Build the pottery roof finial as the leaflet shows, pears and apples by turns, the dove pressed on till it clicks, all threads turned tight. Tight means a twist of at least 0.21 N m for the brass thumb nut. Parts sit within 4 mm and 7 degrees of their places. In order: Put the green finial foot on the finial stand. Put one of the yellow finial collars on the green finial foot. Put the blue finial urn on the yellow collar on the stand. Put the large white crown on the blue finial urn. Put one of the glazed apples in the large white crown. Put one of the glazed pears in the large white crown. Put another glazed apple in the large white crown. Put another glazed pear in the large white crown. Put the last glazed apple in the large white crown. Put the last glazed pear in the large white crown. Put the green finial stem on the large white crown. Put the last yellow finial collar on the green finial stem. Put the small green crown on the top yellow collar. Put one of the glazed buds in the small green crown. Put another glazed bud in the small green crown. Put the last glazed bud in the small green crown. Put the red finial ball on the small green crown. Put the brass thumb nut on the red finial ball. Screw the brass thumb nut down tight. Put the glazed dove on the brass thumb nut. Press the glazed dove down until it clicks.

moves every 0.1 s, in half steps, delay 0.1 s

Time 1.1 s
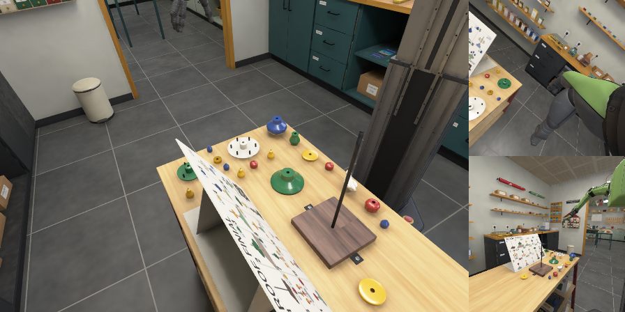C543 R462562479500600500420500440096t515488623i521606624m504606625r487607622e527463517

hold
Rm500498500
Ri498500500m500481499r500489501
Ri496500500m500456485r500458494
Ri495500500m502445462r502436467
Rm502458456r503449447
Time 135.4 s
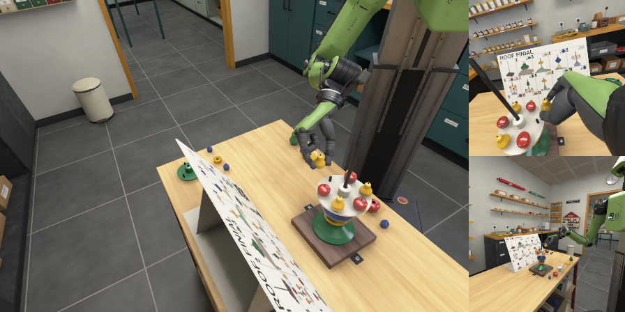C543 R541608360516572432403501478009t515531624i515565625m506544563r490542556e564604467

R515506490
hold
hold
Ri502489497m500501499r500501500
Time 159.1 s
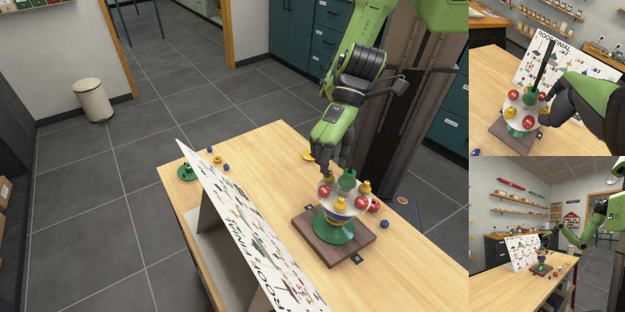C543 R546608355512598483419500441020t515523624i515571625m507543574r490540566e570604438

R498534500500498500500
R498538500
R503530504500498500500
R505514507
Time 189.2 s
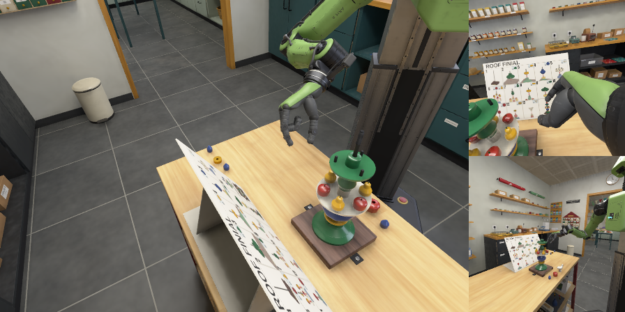C543 R528604376504575434402492485021t515522625i515572626m507543574r490540566e544588482

R426560549508502499500
R426560547508500497500
R424560549510498497500
R422558550510498497500
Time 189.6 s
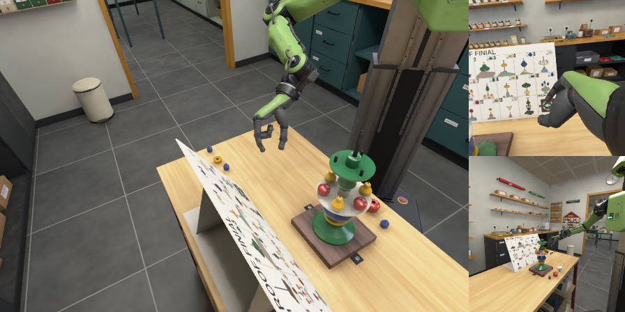C543 R512617387506579439401495484021t515522625i515572626m507543574r490540566e531566492

R423554551507498495500
R421554554507498495500
R421550558507496495500
R422546562505496495500
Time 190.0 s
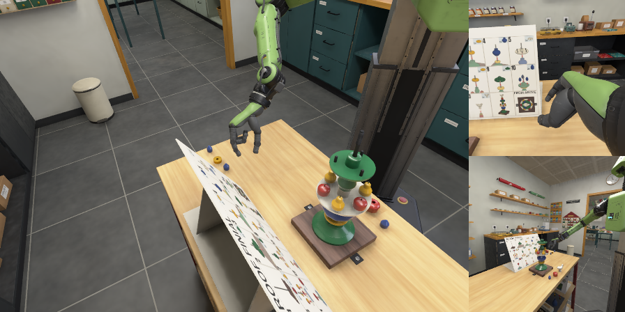C543 R495629398510582443402499482021t515522625i515572626m507543574r490540566e525554493

R424542565503496495500
R427538571503496495500
R430532577501494496500
R435528580500494498500
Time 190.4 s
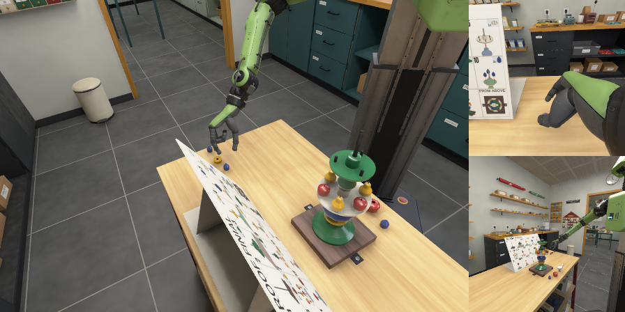C543 R479638413515583446402504478021t515522625i515572626m507543574r490540566e524551493

R439526585498494498500
R444522589496496501500
R451520594494496503500
R457516595495496505500
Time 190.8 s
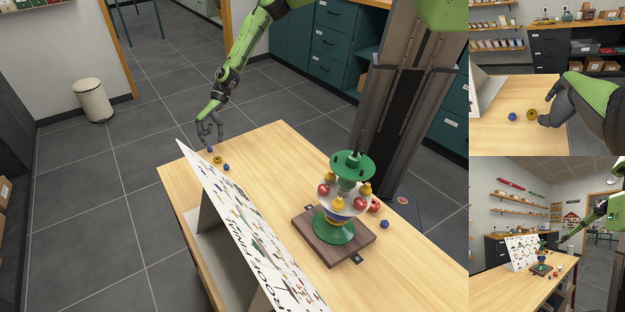C543 R467643432518581445403504474021t515522625i515572626m507543574r490540566e526555495

R469510579495498505500
R482506557
R492504531498500502500
hold
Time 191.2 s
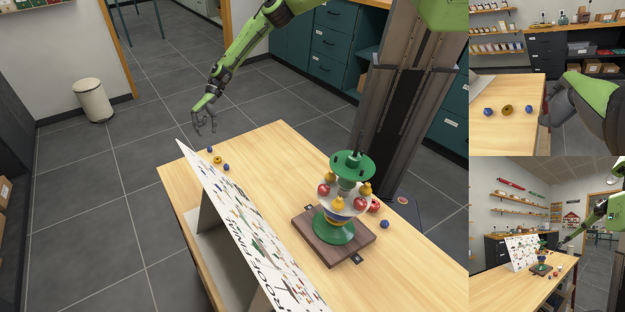C543 R461645447517580442404501473021t515522625i515572626m507543574r490540566e530561496

R500500500
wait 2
R500500500
hold
R500500502
hold
R500500500
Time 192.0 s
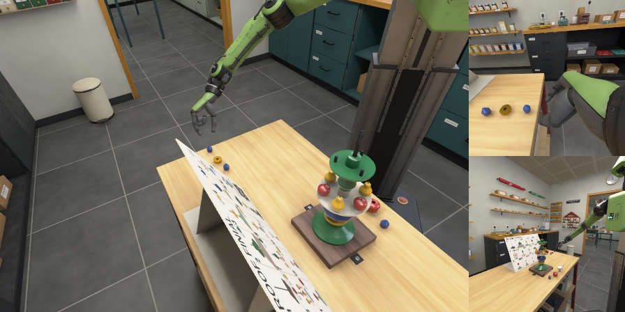C543 R461645448516580442404500473021t515522625i515572626m507543574r490540566e530562496

hold
hold
R502500498
hold
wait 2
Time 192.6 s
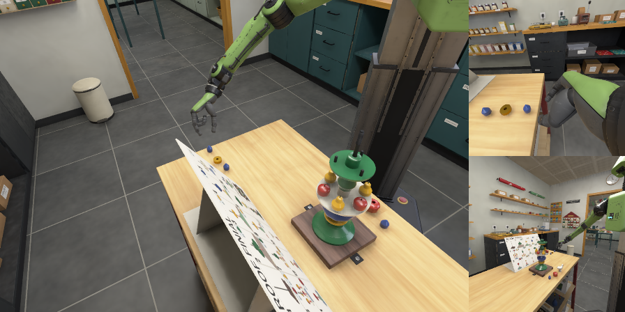C543 R461645447516580442404500473021t515522625i515572626m507543574r490540566e530562496

R505504481500504500500
R511512462500506500500
R513520452500512500500
R512524454500518500500
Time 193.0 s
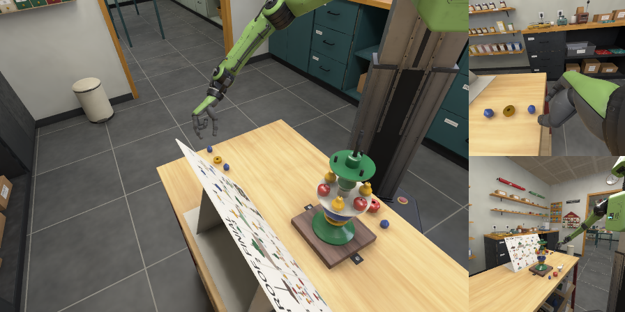C543 R462647442515580442403500476021t515522625i515572626m507543574r490540566e530562496

R509524462500520500500
R506522473500518500500
R503516481500514500500
R502514488500510500500
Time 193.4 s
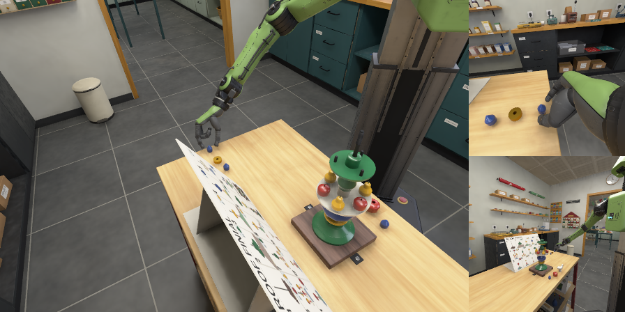C543 R463652435507580440401500489021t515522625i515572626m507543574r490540566e533567495

R501510490500508500500
R503510492500508500500
R501506494
hold
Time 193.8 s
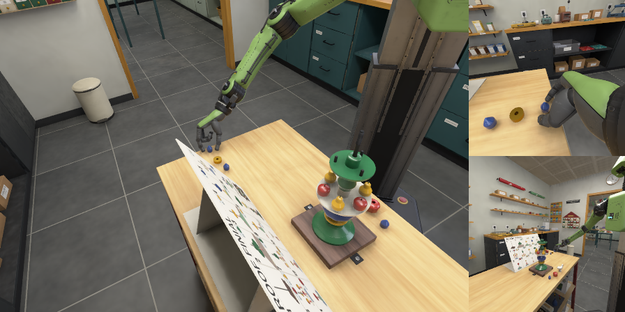C543 R464654433503580440400500495021t515522625i515572626m507543574r490540566e534570494

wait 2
R500500502t500505500i500493500
hold
R498500502t500505500i500493500
Rt500505500i500493500
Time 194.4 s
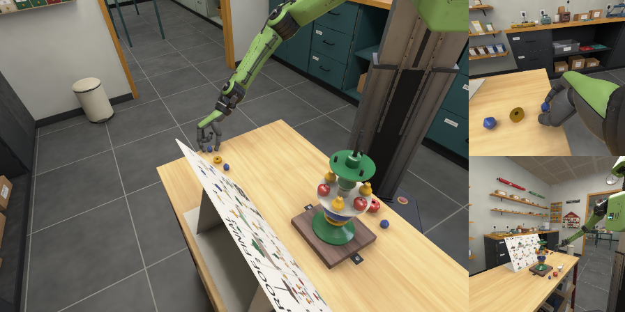C543 R464654433503580440400500495015t515525625i515567626m507543574r490540566e534571494

Rt500505500i501493500
Rt500505500i501493500
Rt500500499
Rt501504499i501493498m500500499r500500499
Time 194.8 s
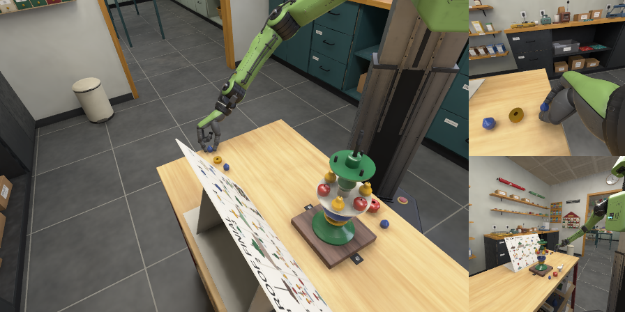C543 R463654433503580440400500495008t515530625i516561626m507543574r490540566e534571493

Rt501509497i502490496m500500497r500500497
R500498500t501514496i502489495
R500488500500494500500m500500497r500500497
R500476500500490500500i501489497m500500497r500500497
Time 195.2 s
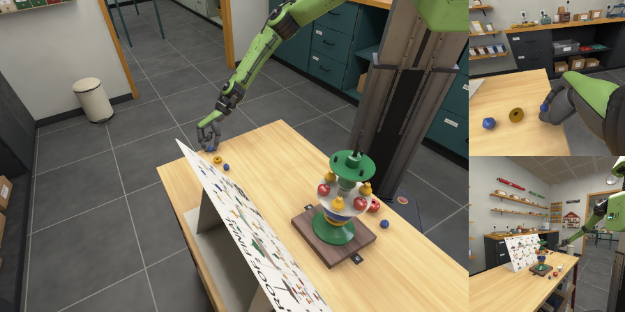C543 R463654433503580440400500495007t515529624i516558625m507544572r490540564e534571494

R500472500500488500500i501488496m500500497
R500476500500488500500t502512497m500500497r500500497
R500486500500492500500
Rm500500497r500501497
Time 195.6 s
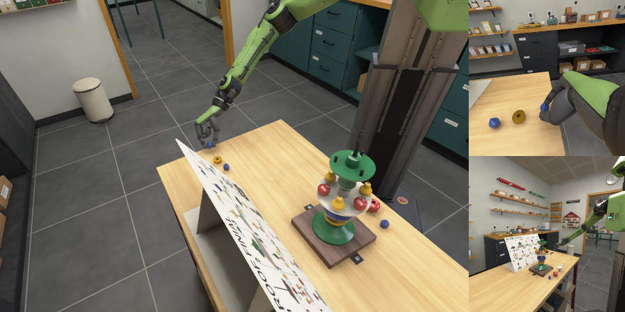C543 R463649433508580440401500487006t515530624i516559626m507544568r490540561e532566495

hold
Rm500500497r500501498
R500498500
R500492500m500501498r500501499e500492500
R500480500e500480500
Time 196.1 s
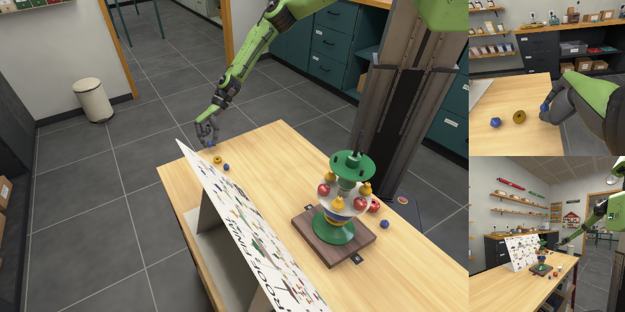C543 R463649433508580440401500486006t515530624i516558626m507544565r490541557e531565495

R502464500e500466500
R502452500m500500499r500501499e498452500
R502444500e494442501
R502444500e494442501
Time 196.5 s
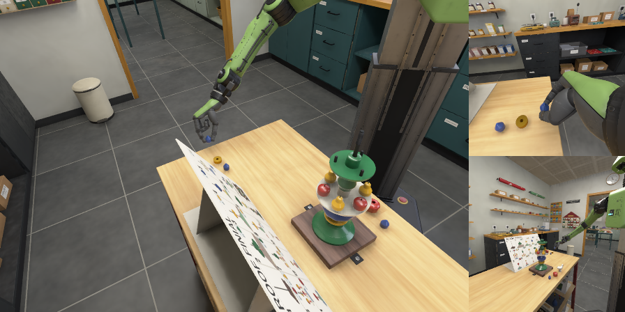C543 R463642433509580440401500486007t515530624i516558626m507545563r490542557e531558495

R502448500e496448501
R502450502e498452500
R502454502e500456500
R504454499e500454500
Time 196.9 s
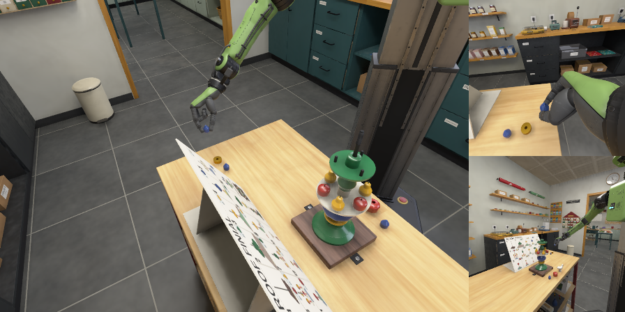C543 R463631433509580441401501486007t515530624i516558626m507545563r490543556e530546495

R504452499e500454500
R502452502e498454500
R502456502e502458500
R502464500e506468499
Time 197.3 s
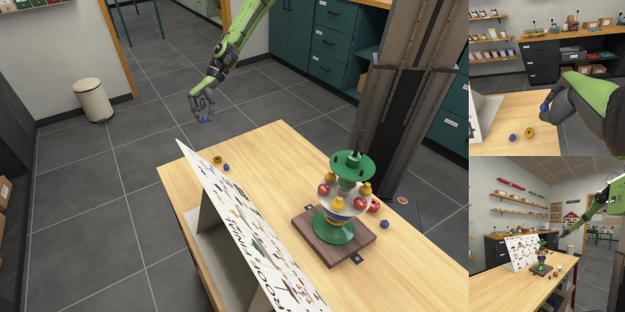C543 R463621433509580441401501486007t515530624i516558626m507545563r490543556e530536495

R502478500e506482499
hold
hold
hold
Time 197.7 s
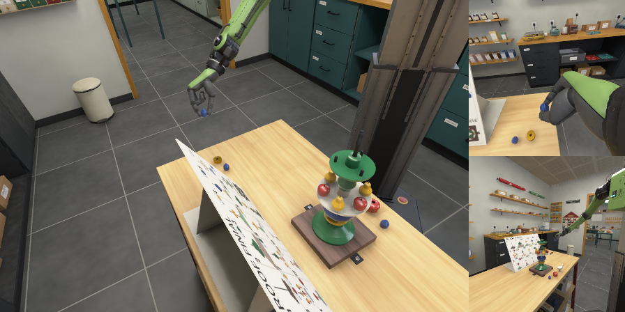C543 R464616433508580440401500486007t515530624i516558626m507545563r490543556e531532495

hold
hold
R517496477500498500500
R536496452
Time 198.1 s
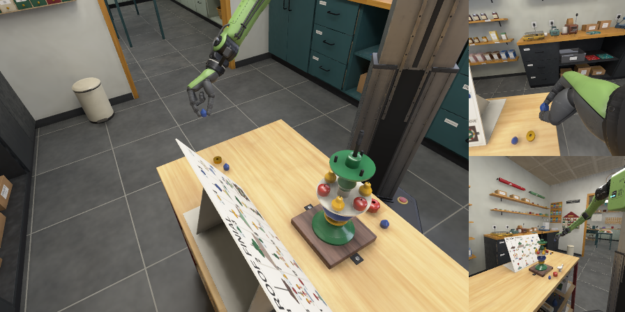C543 R463616433508580440401500486007t515530624i516558626m507545563r490543556e531532495

R553492430502498498500
R568488422
R575484419500498500500
R578482422
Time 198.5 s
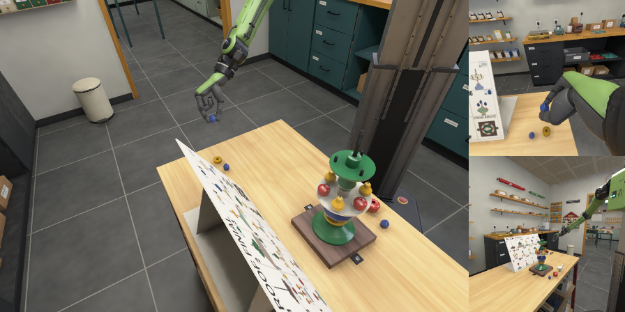C543 R474615420510580441401501485007t515530624i516558625m507545563r490543556e531531495

R578478426498498500500
R581476430498498500500
R583474430498498502500
R583472432498498502500
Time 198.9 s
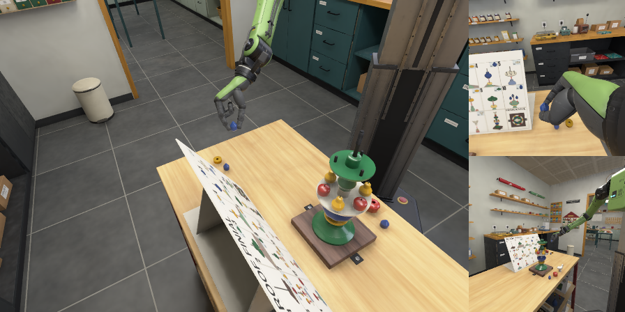C543 R490610404510580441401500484007t515530624i516558625m507545563r490543556e534535495

R583470434498498502500
R583468432498498502500
R581466430498496500500
R579464430498496500500
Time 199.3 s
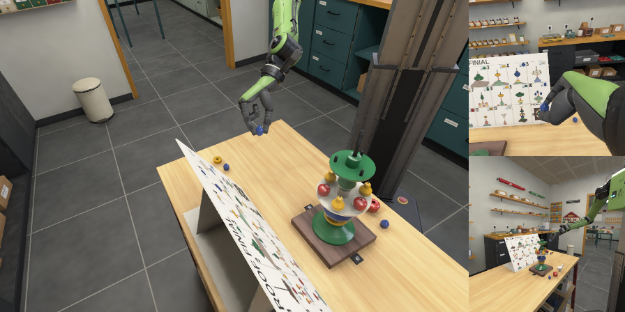C543 R508604389509579440401498483007t515530624i516558625m507545563r490543556e541547492

R577464428498494500500
R574462427500494500500
R572460425500492498500
R570460423500490498500
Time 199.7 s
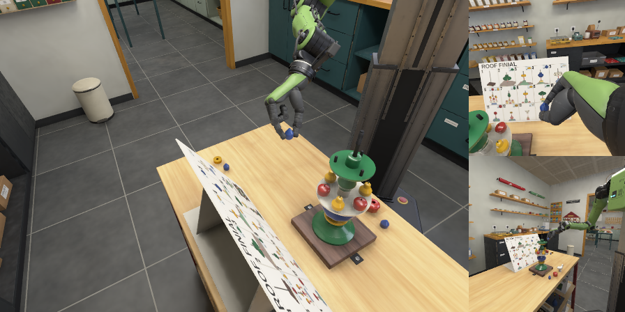C543 R524596374510579440402497480007t515530624i516558625m507545563r490543556e554562482

R566462422501488496500
R561464421501488496500
R549476432502486498500
R535490450502488500500
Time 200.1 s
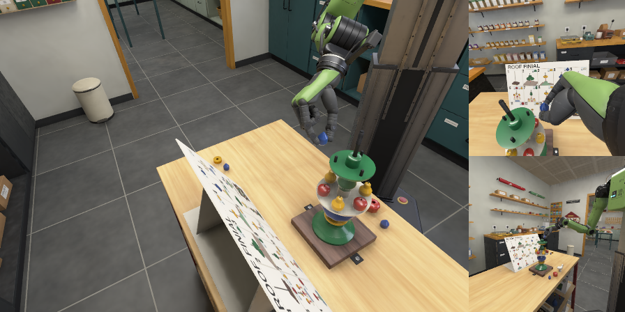C543 R538588357517579441404500472007t515530624i516558625m507545563r490543556e567572463

R517498475
R505500493500498500500
hold
hold
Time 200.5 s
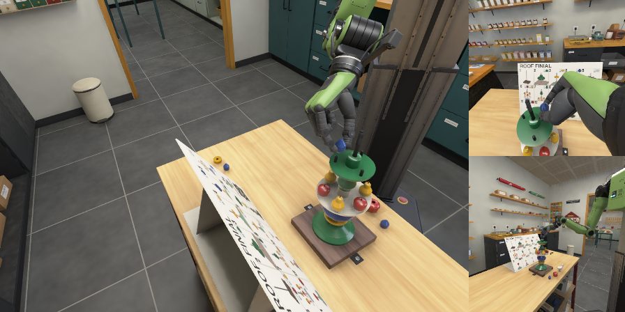C543 R543586350520580443406500467007t515530624i516558625m507545563r490543556e571574455

R497508496502502498500
R495516493503504495500
R495520493
R498520498502500500500
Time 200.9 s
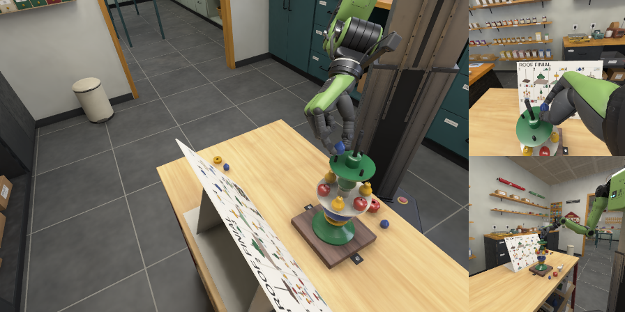C543 R542588350520580444405502468007t515530624i516558625m507545563r490543556e572574454

R500520500500498500500
R500520500
hold
R500504500
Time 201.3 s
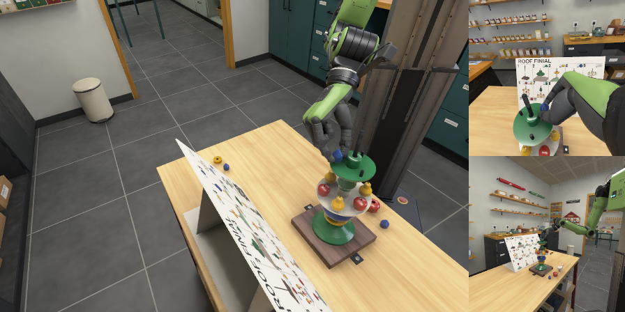C543 R542593349521580444405502468007t515530624i516559626m507545563r490543556e573574454

hold
hold
hold
Rt501509498i501491498
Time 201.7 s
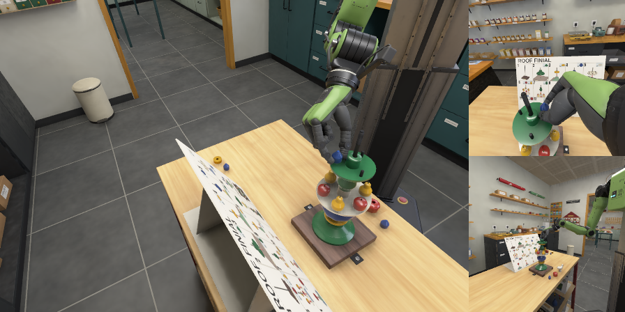C543 R542593349521580444405502468007t515530624i516559626m507545563r490543556e573574454

Rt500503499i500497499
Rt500499500i500501500
Rt500498500i500502499
Rt500497500i500503500
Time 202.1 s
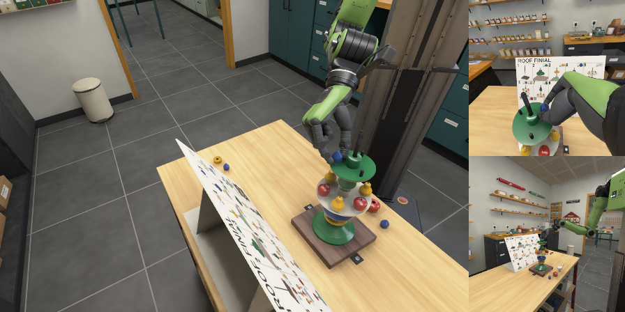C543 R542593349521580444405502468009t515529624i516560626m507545563r490543556e573574454

R500500500t500496500i499503500
hold
Rt500496500
R498500500i500501500
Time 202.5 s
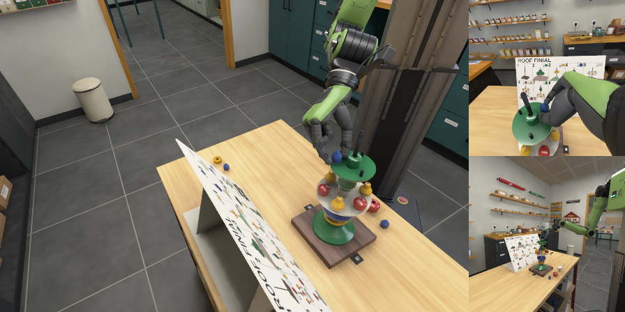C543 R542593349521580444405502468013t515526624i515563626m507545563r490543556e573574455

R484500504500504500500t501497500
R472498502500506500500t501499500
R474498486t500501500i500501500m500500501
R481496468500502500500
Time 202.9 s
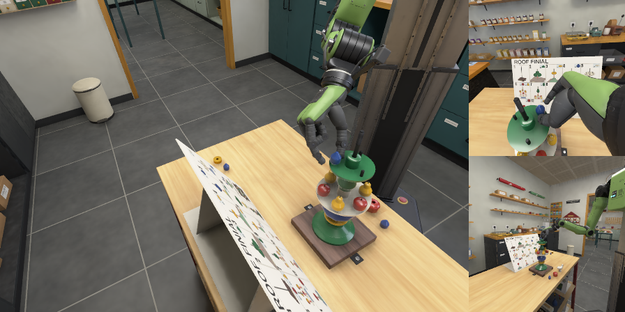C543 R538593350519580443404502471016t515523624i515564626m507545563r490543556e570574455

R489478477500502500500
R493460497500504500500
R494456517502508500500
R488464532504512497500t500502500i500502499m500499503r500499504
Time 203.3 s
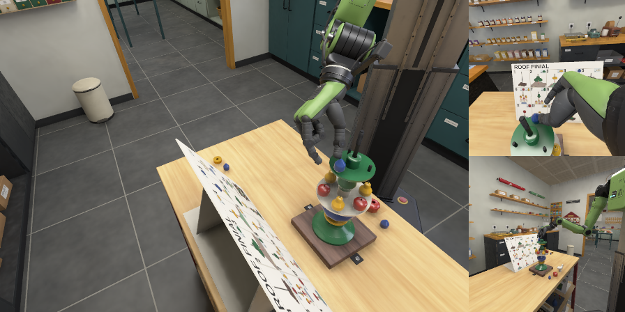C543 R536588346518580443404502473015t515525624i515565626m507545564r490543556e569573450

R473492554504514499500i500502500m500498504r500498506
R460522574505514503500t500502500m499499507r500497507
R453542583505512505500m499500506r500499505
R449548580503510506500r500500504
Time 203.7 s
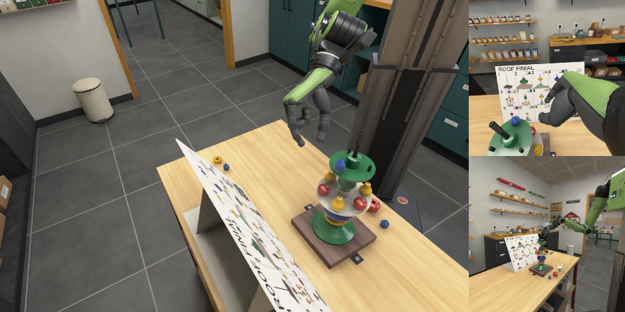C543 R529588359512582444402502483014t515527624i515567626m506543569r490540562e562570459

R448554574503508504500m500500502
R447556570503508504500m500500502r500500502
R445558568504506501500m500500502
R443558569504506501500
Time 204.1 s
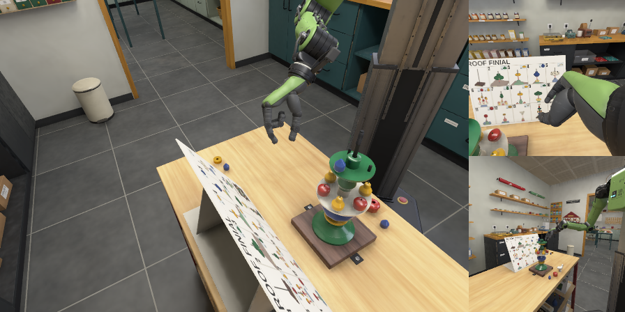C543 R518600375506584445401500489013t515527624i515567626m506543573r490540566e554564476

R443558567
R443560567502504500500
R443562567504504499500
R443562567504504499500
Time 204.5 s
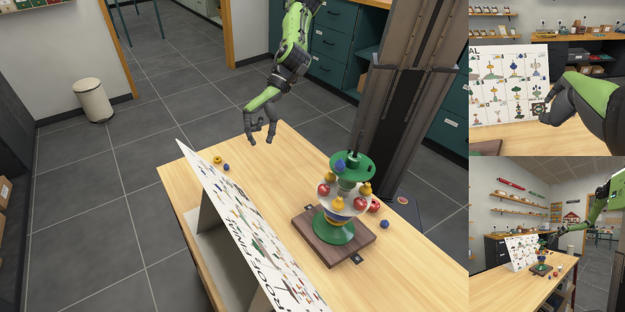C543 R506613390504585447400500492013t515527624i515567626m506543574r490540566e548556486

R445562564504504499500
R445562564504504499500
R447562566502504500500
R447562566502504500500
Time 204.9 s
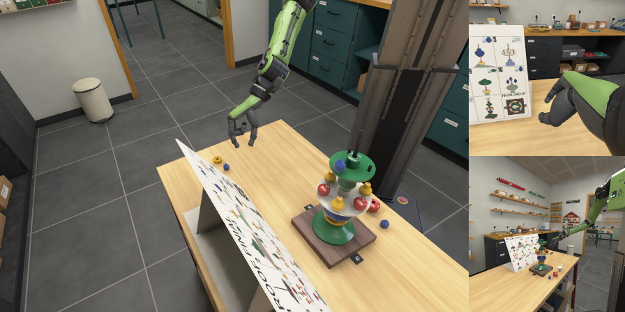C543 R494627404503586449400501494013t515527624i515567626m506543574r490540566e546553490

R447562566502504500500
R451560564502504502500
R459548554502504502500
R469534541500504502500
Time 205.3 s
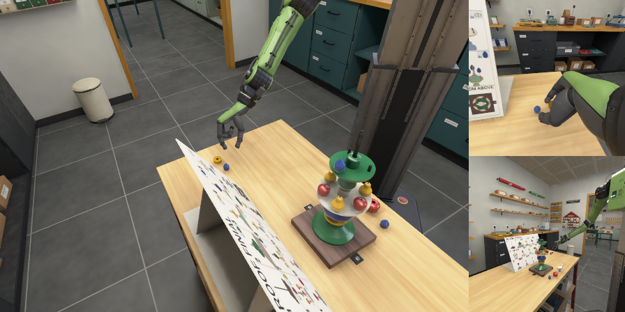C543 R484640418502586450400500497013t515527624i515567626m506543574r490540566e547555488

R485518520
R495506505
hold
hold
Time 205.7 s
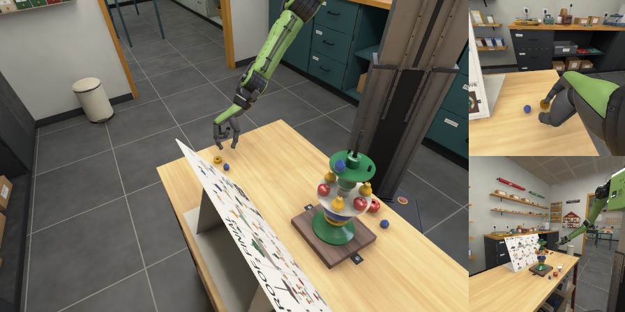C543 R481643422501586449400500498013t515527624i515567626m506543574r490540566e547556485

hold
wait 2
R499512476500504500500t500496501i500504500
R495524454500506500500
R496536444502506500500t500496500
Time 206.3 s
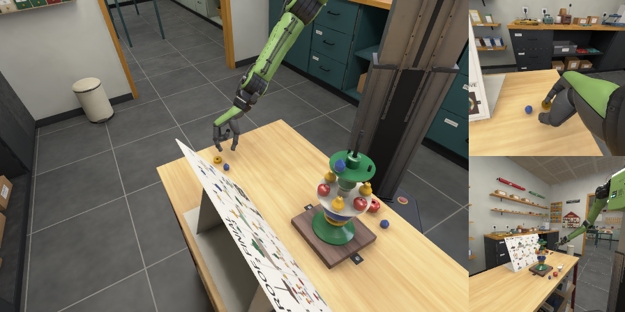C543 R480645419500586449400500500016t515525624i515569626m506543574r490540566e548557483

R495540450502504500500
R497534466m500500501
R499522482
R499516492
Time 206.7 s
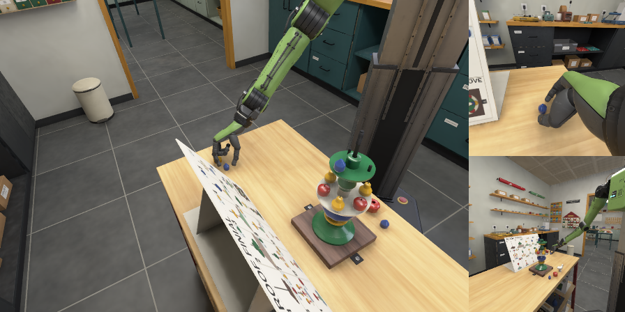C543 R480652410499587450400500502020t515523624i515571626m506543574r490540566e550563467

R499512494
R497506494
hold
R500500498
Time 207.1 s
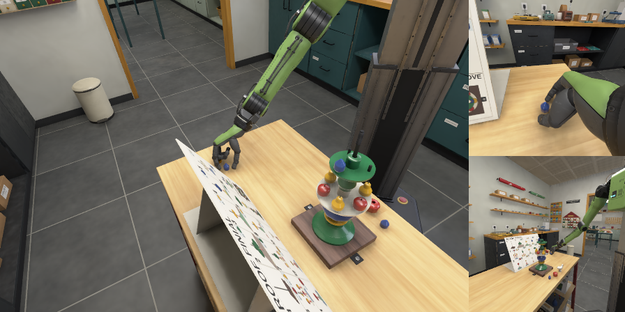C543 R479655409499587450400500502020t515523624i515571626m506543575r490540566e550564461

hold
hold
hold
Rt500504500i500494499
hold
